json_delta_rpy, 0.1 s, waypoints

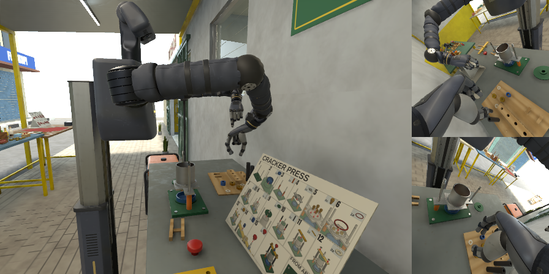R 474 -3 237, -1 1 -100, -71 70 2, 30, tips 15 24 124, 23 68 125, 6 70 125, -10 40 66, -22 39 59. L 541 250 332, 0 0 -100, 35 94 0, 16, tips 15 -25 124, 15 -69 125, 6 -44 74, -10 -40 66, -21 -39 59. Base. Camera 162 -871 466, 20 97 -17, 98 -20 1

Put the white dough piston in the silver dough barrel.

{"right": {"position": {"x": 68.5, "y": -10.1, "z": -5.5}, "rotation": {"roll": 0.0, "pitch": -0.5, "yaw": -8.5}, "grip": 0.20, "thumb": {"thumb_x": 0.5, "thumb_y": 5.0, "thumb_z": -1.1}, "index": {"index_x": 0.0, "index_y": -2.7, "index_z": -0.9}, "middle": {"middle_x": 0.0, "middle_y": -3.5, "middle_z": -0.9}, "ring": {"ring_x": 0.0, "ring_y": -0.1, "ring_z": -1.0}, "little": {"little_x": 0.2, "little_y": -0.4, "little_z": -1.0}}, "left": {"position": {"x": -0.2, "y": -0.3, "z": -0.1}, "thumb": {"thumb_x": -0.4, "thumb_y": -0.3, "thumb_z": 0.1}, "index": {"index_x": -0.1, "index_y": -0.2, "index_z": 0.0}, "middle": {"middle_x": -0.1, "middle_y": 0.0, "middle_z": 0.1}, "ring": {"ring_x": 0.0, "ring_y": 0.0, "ring_z": 0.1}, "little": {"little_x": 0.3, "little_y": -0.1, "little_z": -0.3}}, "base": {"forward": 0.2, "left": 0.0, "turn_left": -0.1}}
